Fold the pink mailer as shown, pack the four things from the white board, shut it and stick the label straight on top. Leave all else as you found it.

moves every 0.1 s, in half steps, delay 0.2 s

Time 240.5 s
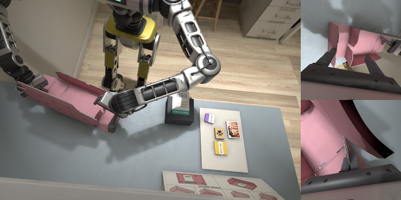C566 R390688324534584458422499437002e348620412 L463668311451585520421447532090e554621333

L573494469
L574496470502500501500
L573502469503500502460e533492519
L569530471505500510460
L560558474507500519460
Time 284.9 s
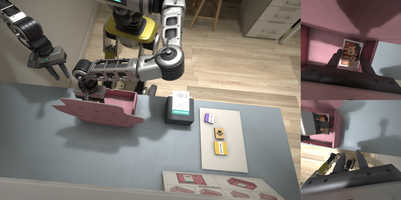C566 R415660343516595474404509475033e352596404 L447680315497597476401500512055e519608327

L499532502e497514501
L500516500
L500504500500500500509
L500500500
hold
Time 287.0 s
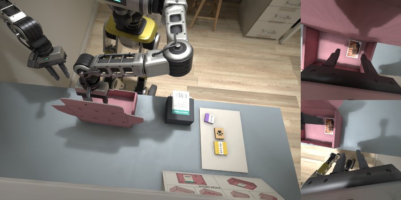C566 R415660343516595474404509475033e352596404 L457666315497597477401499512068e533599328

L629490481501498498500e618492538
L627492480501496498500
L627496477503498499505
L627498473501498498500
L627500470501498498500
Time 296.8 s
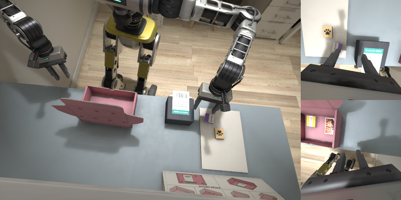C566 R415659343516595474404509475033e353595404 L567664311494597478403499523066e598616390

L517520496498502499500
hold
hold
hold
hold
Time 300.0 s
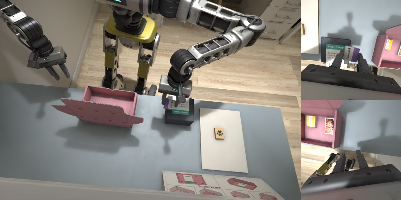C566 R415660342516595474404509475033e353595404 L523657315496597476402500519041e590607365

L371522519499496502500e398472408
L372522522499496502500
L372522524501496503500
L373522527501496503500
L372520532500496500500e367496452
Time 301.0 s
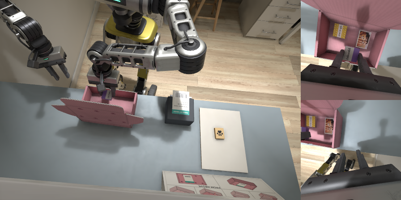C566 R414659342516595474404509475033e353595404 L461666327498597476401501512041e533597329

hold
hold
L500528500
L500556500
L500570500
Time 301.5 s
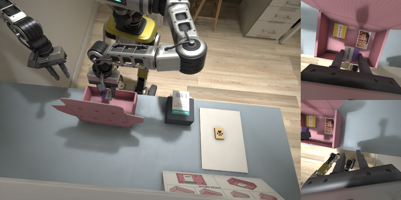C566 R415660343516595474404509475033e353595404 L462666327497597476401500513041e533597329

L500566500
L500562500
L500554500
L500542500e494516498
L500530500
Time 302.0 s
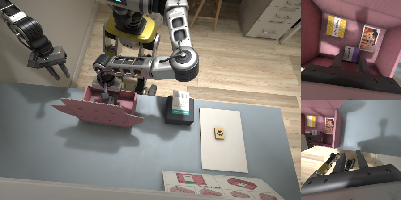C566 R415660343516595474404509475033e353595404 L462685327497597476401500512041e531609327

L500516500
L502506501500500500509
hold
L500498500
hold
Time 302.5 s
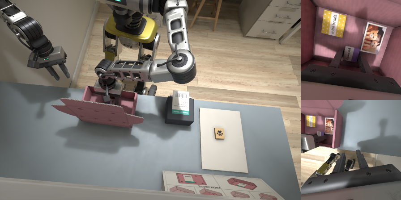C566 R415660343516595474404509475033e353595404 L462689327497597476401500513050e530610327

hold
hold
L500464500
L500428500
L500412500
L506416499
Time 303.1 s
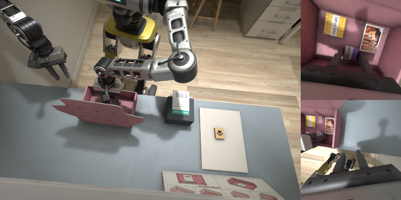C566 R415660342516595474404509475033e353595404 L462681327497597476401500513050e531606327

L530430493e538458511
L564446486500498500504e572466518
L596462481e603482529
L614474474500498500500e621496541
L624482471500496500503e624504554
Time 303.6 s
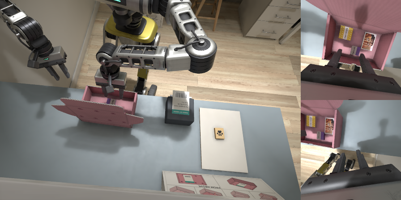C566 R415660343516595474404509475033e353595404 L474664324497597476401500512054e546597331

L627484470500496500505e618510567
L627486470
L625490469498498499500
L626492467499496497500
L625494464501496498505
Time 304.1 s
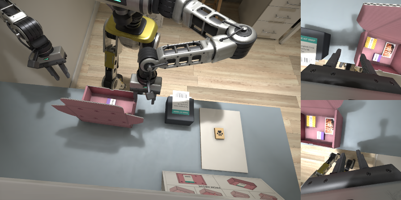C566 R415660343516595474404509475033e353595404 L504660317496597476400499510059e573599346

L625498464
L625502464498496499500
L624508466
L624512463501498498500
L622518462501498498500
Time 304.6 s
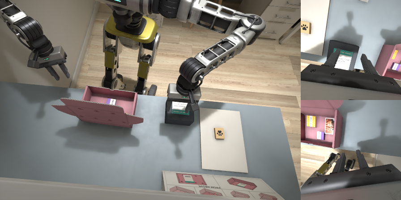C566 R415660343516595474404509475033e353595404 L541660307498597475400499506064e593609372

L622526462500496500500
L619534463
L615540462499496497500
L609552464499496497500
L598558466
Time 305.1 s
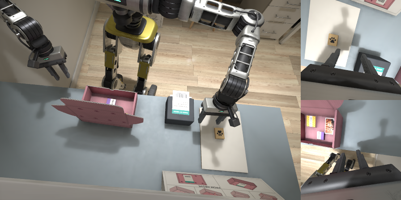C566 R415659343516595474404509475033e353595404 L574668297498597476400499503064e596612379

L562540478
hold
hold
hold
hold
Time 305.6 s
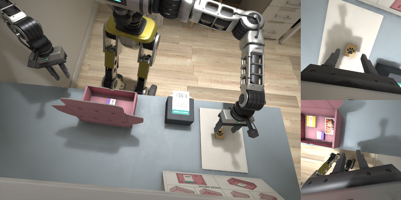C566 R415660343516595474404509475033e353595404 L588676293499597476400500503064e595612377

L500500500
L500516500
L501544498
L499560497
L500556500
L500538500
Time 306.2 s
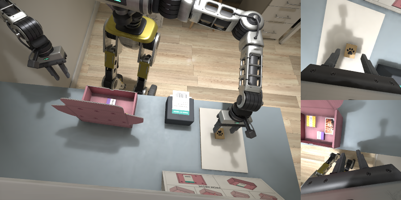C566 R415660343516595474404509475033e353595404 L588680292499597476400500503064e595612376

L500516500
hold
hold
L500502500500498500473
hold
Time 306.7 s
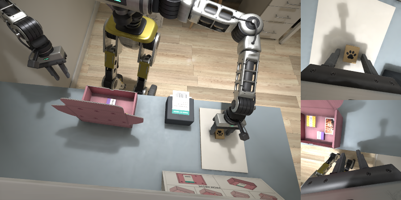C566 R415660343516595474404509475033e353595404 L588688292499597476400500503064e594612374

hold
hold
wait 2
L497466501
L488430504500502500500
L453412517
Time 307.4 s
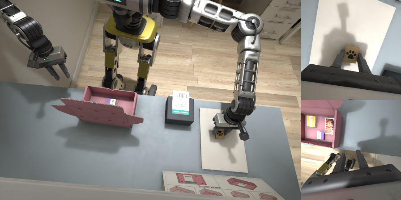C566 R415660343516595474404509475033e353595404 L588688292500597476400500502039e594612374

L417416529500502500500
L396428535500504500500
L386442540500504500500
L376456541499504502500
L371468541499504502500
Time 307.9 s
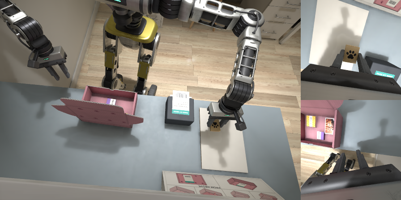C566 R415660343516595474404509475033e353595404 L570667299499597475400500504039e596611379

L369482541500504500500
L367492540502504501500
Re500502500 L365498539502504501500e466482428
L366504537502504501500
L367508536
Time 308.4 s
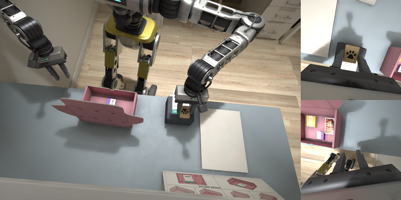C566 R415660343516595474404509475033e353595404 L535660310498597475400500507039e591609367

L367516536502504501500
L367516533e406482403
L368516531502504501500
L367514528
L376514527502504501500
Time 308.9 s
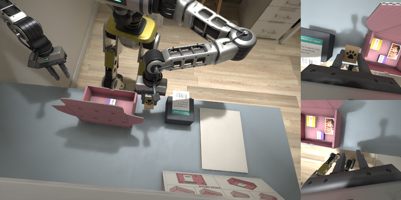C566 R415660343516595474404509475033e353595404 L503663318498597475401500510039e574605346

L421510518
L471504508
hold
hold
hold
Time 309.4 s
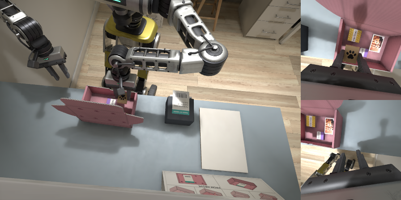C566 R415659343516595474404509475033e353595404 L478666324497597476401500512039e551604332

hold
L501528498
L501556498e495522497
L500568500e498526496
L500566500499500502500e495530497
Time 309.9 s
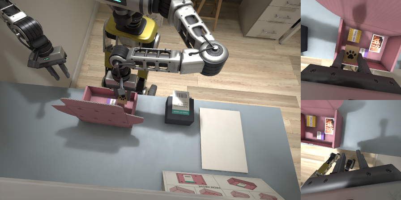C566 R415659343516595474404509475033e353595404 L478670324497597476401500513039e551607332

Re500500500 L502562501e494532498
L500554500e494526498
L499542502
L500530500
L500516500
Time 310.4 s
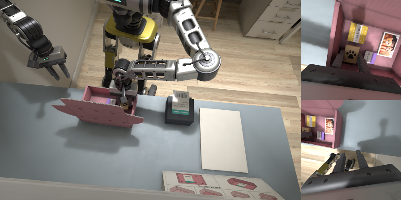C566 R415659343516595474404509475033e353595404 L478686324497597476401500513039e549614331

L500504500500500500508
hold
hold
hold
hold
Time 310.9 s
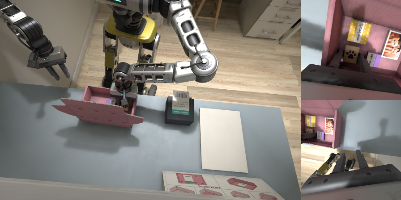C566 R415660343516595474404509475033e353595404 L478689324497597476401500513047e549615331

hold
R460490467494482491510 L500470500
R418482435488464482513 L500440500
R397478424485456479500 L497428501500498500500
R407478430484458480500 L499430502
R444486454489474488500 L500428500e501460503
R479496484495490497500 L498424499498500499500e501458503
